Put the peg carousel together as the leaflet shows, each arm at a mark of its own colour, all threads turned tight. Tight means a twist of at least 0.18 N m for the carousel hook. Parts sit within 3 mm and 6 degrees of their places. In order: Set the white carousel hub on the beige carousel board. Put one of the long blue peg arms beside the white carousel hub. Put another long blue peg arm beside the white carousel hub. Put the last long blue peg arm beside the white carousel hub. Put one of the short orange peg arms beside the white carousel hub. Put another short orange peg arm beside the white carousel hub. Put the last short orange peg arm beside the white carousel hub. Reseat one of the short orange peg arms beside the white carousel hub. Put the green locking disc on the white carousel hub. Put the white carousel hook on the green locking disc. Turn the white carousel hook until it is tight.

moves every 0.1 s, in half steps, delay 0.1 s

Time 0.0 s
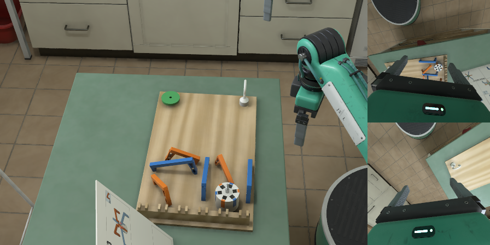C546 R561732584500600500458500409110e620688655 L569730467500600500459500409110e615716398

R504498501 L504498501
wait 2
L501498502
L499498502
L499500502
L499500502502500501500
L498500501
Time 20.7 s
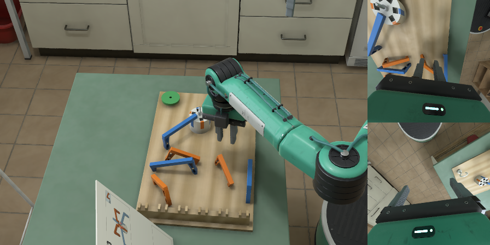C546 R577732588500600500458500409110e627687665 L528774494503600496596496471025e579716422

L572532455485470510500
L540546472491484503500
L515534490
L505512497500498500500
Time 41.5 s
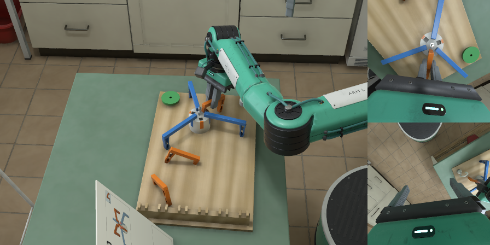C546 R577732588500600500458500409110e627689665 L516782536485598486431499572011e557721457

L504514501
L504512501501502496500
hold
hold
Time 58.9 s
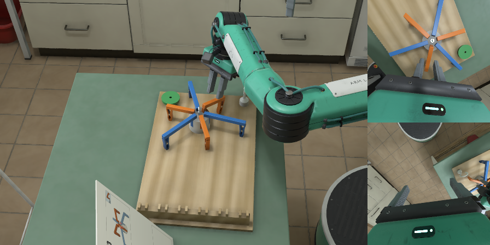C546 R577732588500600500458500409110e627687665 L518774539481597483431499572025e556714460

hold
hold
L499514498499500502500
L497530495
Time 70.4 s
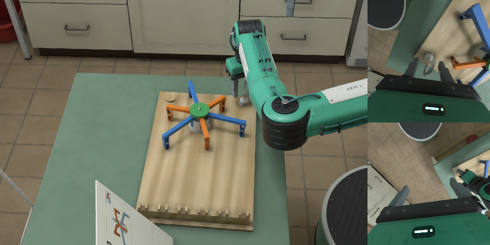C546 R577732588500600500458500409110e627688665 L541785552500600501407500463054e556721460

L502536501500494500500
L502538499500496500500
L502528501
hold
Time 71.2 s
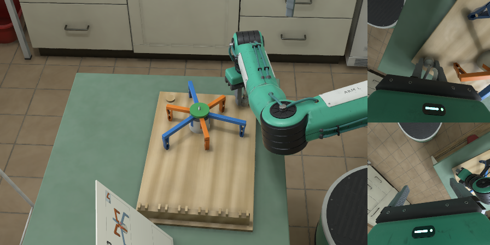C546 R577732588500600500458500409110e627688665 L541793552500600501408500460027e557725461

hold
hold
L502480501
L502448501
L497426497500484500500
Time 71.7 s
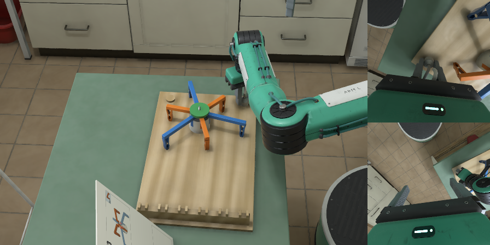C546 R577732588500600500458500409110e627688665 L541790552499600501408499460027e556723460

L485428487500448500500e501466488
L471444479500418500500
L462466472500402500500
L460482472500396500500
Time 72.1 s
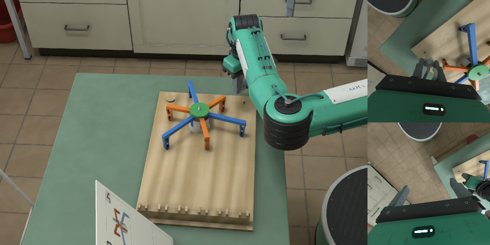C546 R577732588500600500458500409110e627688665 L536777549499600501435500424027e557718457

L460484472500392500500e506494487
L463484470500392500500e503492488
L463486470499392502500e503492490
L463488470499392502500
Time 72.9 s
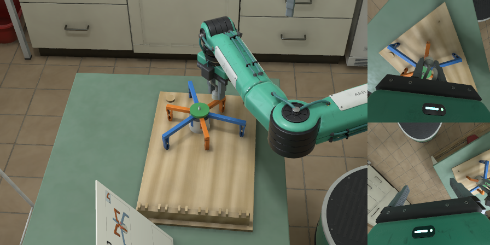C546 R577732588500600500458500409110e627688665 L518771535500600501582501443027e560716451

L462486472499390502500e500494500
L468494476499402502500e500500500
L476506482499426502500e499502502
L487514488500454500500
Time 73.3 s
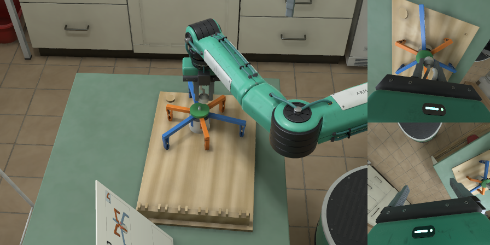C546 R577732588500600500458500409110e627688665 L509769529500600501599500516027e560715451

L495506494500480500500
L502500501
hold
hold
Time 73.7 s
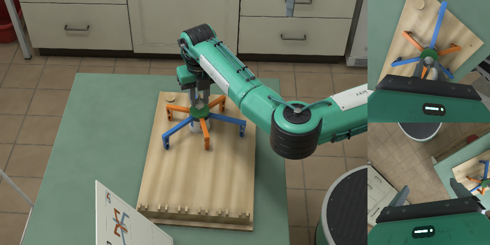C546 R577732588500600500458500409110e627688665 L508771528500600501595500530027e560716450

hold
L502502501
L502508501
L504516501
L504520501
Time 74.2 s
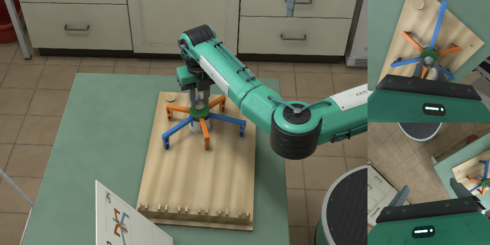C546 R577732588500600500458500409110e627688665 L508773528500600501595500530027e560717451

L504512501
L502504501
hold
hold
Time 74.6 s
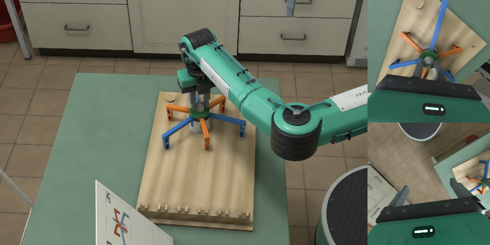C546 R577732588500600500458500409110e627688665 L508775528500600501595500530027e560718451

L502514501
L502522501500508500500
L504524501500548500500
L504524501498594499500
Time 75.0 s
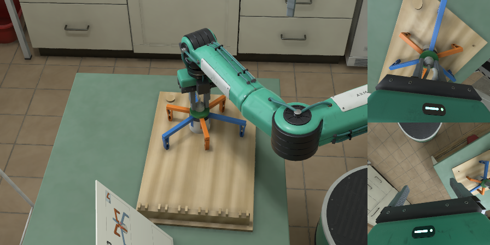C546 R577731588500600500458500409110e627688665 L508775528499600501597501522027e560718451

L504524501498612499500e499508504
L504522501499616498500e499504504
L504520499499618498500e499502502
L504520499498618499500e499506502
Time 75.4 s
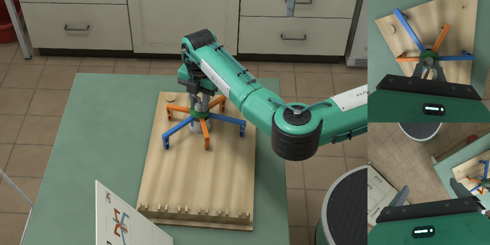C546 R577732588500600500458500409110e627688665 L508775528499600501581502442027e560718451

L504520499498618499500e499506502
L504520499498616499500e499506504
L504520499498616499500e499510504
L504520499498618499500e499510504
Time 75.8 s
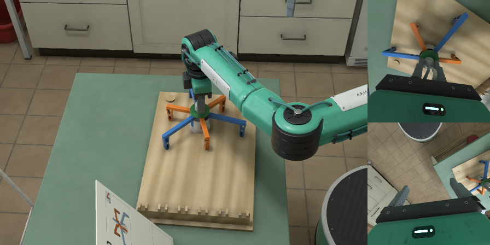C546 R577732588500600500458500409110e627687665 L508775528499600502495502400027e560717451

L504520499498620499500e499504502
L504520499498618501500
L505520497498616501500
L503520497498618499500
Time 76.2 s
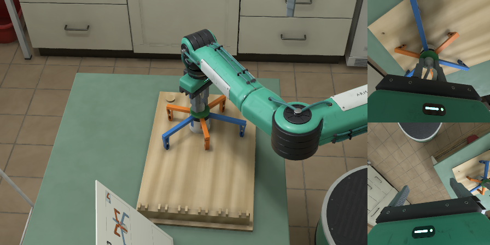C546 R577732588500600500458500409110e627688665 L508775528500600501419500442027e560717451

L503520497498618499500e499506504
L502520499499618502500e499502502
L502520499499618502500e499504502
L502520499499618502500e499508502
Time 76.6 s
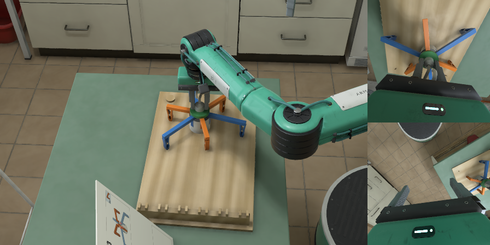C546 R577732588500600500458500409110e627688665 L508775528500600501404500527027e560717451

L502520499499618502500e499508502
L502520499500620500500e499506502
L501520498500618500500e499504502
L502520499500616500500e499506502
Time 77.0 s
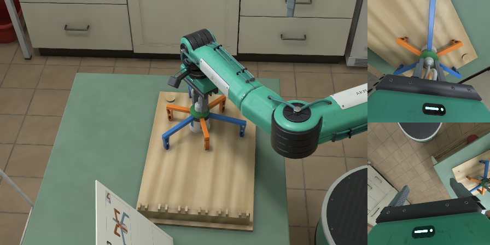C546 R577732588500600500458500409110e627688665 L508775528500600500451500587027e560717451

L502520499502618501500e500506500
L502520499502618501500
L502520499500616500500
L502518499500610500500
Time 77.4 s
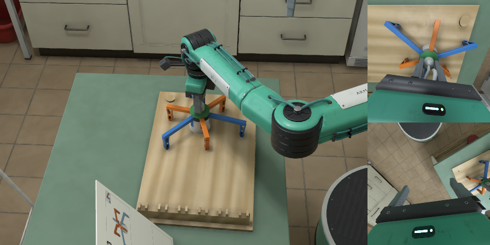C546 R577732588500600500458500409110e627688665 L508776528500600500537500593027e560716451

L502512499500568500500
L502504499501524498527
hold
hold
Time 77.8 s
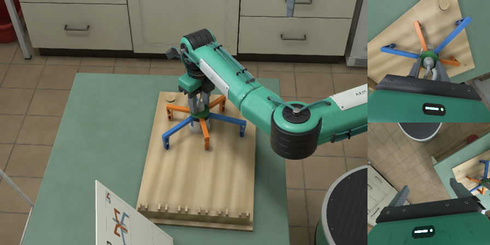C546 R577732588500600500458500409110e627688665 L508775528500600500571500570050e560717451

L502504499
L502500499500492500500
L504488499500452500500e500490500
L504474499500408500500e500486500
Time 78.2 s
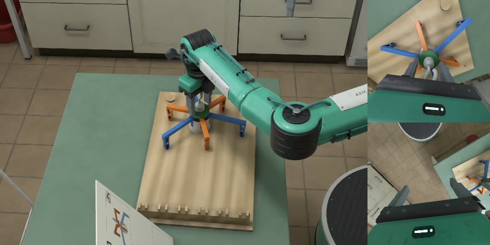C546 R577732588500600500458500409110e627688665 L508775528500600500566500575054e560717451

L504474501499386502500e499492502
L506488502500382500500e496496505
L503496503500384500500
L501498502500384500500
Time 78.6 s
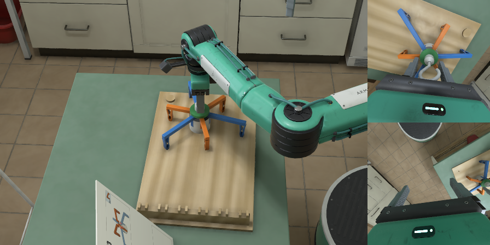C546 R577731588500600500458500409110e627688665 L508772528500600501475499597054e560715450

L502500501500384500500
L502498501500384500500e496496505
L502498501500382500500
L501496502500384500500
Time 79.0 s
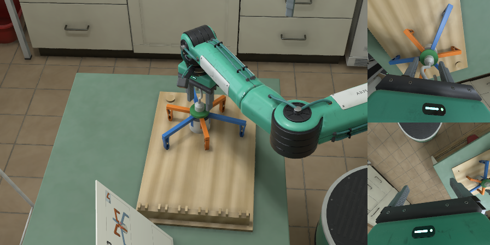C546 R577732588500600500458500409110e627688665 L508772528500600501409499541054e560715450

L501500502500384500500
L501498502500384500500e495502509
L502498501500382500500
L502496501500384500500e496498507
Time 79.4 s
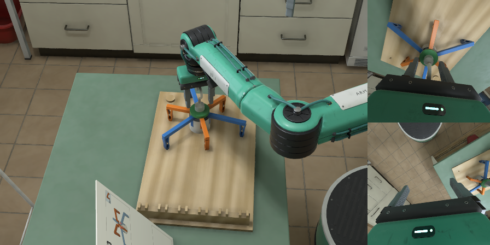C546 R577732588500600500458500409110e627688665 L508772528500600501407500464054e560715451

L502498499500384500500
L502498499500384500500
L502498499500384500500e496496505
L502498501500384500500
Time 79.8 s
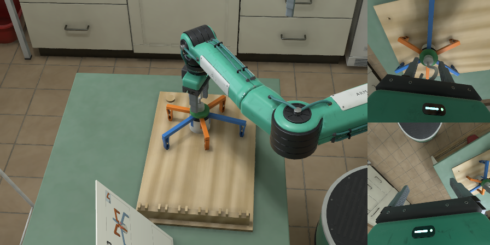C546 R577732588500600500458500409110e627688665 L508772528500600501481501402054e560715450

L504496501500386500500
L504500499500384500500
L502502499499384502500e497498503
L502504499500384500500
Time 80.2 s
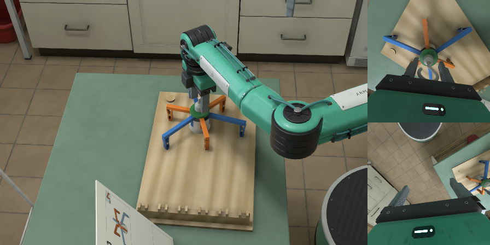C546 R577732588500600500458500409110e627688665 L508772528499600501555501416054e560716450

L504504501500384500500
L504508501500386500500
L504506501499386502500e499500502
L504506501499392502500
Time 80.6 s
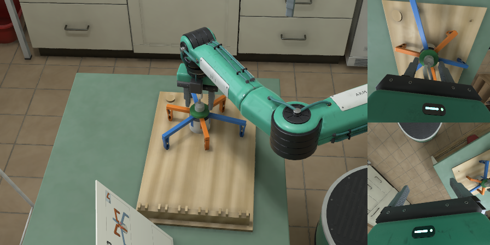C546 R577732588500600500458500409110e627688665 L508774528500600500600500502054e560716450

L504502501500434500500
L504500501500478500500
hold
hold
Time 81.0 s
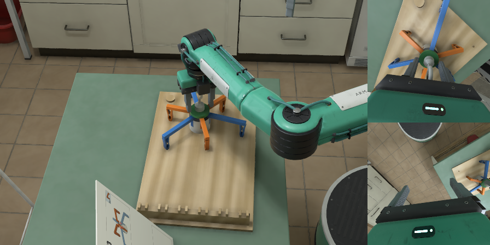C546 R577732588500600500458500409110e627688665 L508775528500600500595500531054e560716450

L502498501500500500460
L502498501500500500460
L504498501500500500460
L504498501500500500469
hold
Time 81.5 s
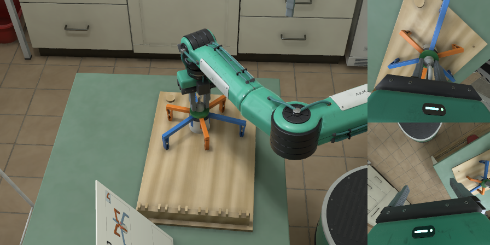C546 R577732588500600500458500409110e627688665 L508775528500600500595500531027e560716450

L504510501
L504520501500508500500
L502522501500550500500
L500524500501594498500e499508504
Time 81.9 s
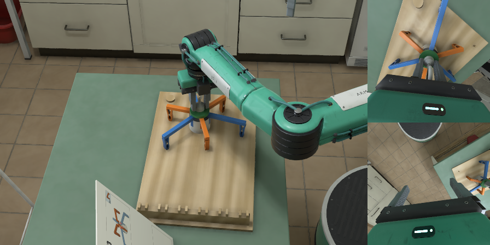C546 R577731588500600500458500409110e627688665 L508775528499600501599501515027e560717450

L500524500499612498500e495504509
L500522500498618499500e495504509
Re500504500 L502520501498618499500e498508506
L502520501498616499500e498510506
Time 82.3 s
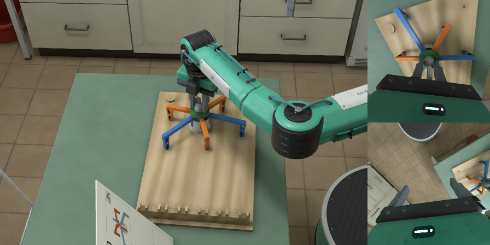C546 R577731588500600500458500409110e627688665 L507776528499600501575501434027e560716451

L501520502498620499500e498510506
L501520502498620499500e498508506
L501520502498618501500e495506509
L501520502498618501500e499504504
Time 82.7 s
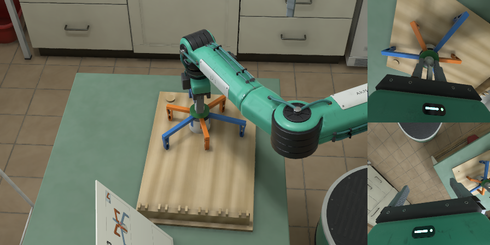C546 R577732588500600500458500409110e627688665 L507776529500600501495501400027e560716451

L503520503500618500500e499508504
L504520501499618502500e499508502
L504520501499618502500e499506502
L504520501500618500500e499508504
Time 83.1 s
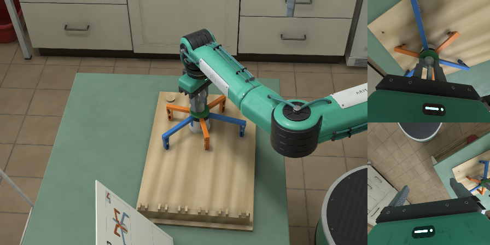C546 R577732588500600500458500409110e627688665 L507776529500600501419501441027e559716452

L504520501499618502500e499510502
L504520501499618502500e499510502
L504520499500618500500e499510502
L504520499500618500500e500504500
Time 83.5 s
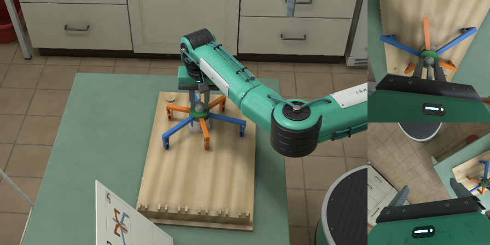C546 R577731588500600500458500409110e627688665 L508776529500600500404500526027e559716452

L504520499502618501500e500508500
L504520499500620500500e500508500
L504520499500618500500e499510502
L502520499501618498500e499510502
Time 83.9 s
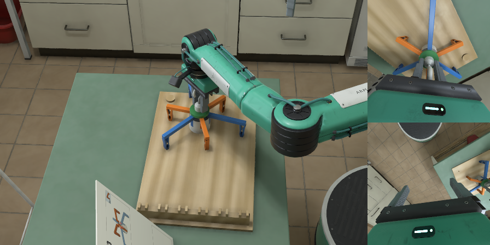C546 R577732588500600500458500409110e627688665 L508776529500600500451500587027e560716452

L503520497501618498500e500504500
L503520497500618500500
L502520499500616500500
L502520499501610498500
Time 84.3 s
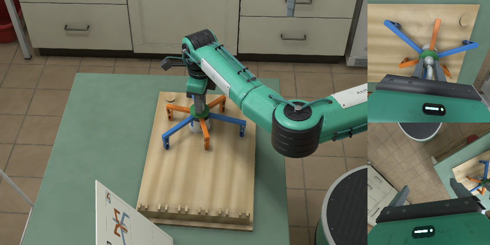C546 R577732588500600500458500409110e627688665 L508776528499600500537500593027e560716451

L502512499501568498500
L502506499500524500527
L504504499e496496505
hold
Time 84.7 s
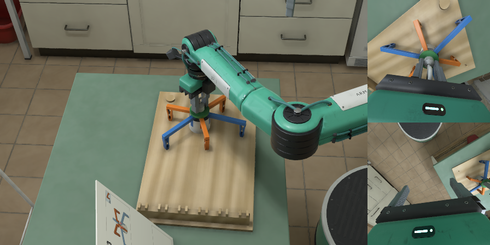C546 R577732588500600500458500409110e627688665 L508776528499600501571500570048e560716450

hold
L502502501500492500500
L502488501500450500500
L501474502500406500500
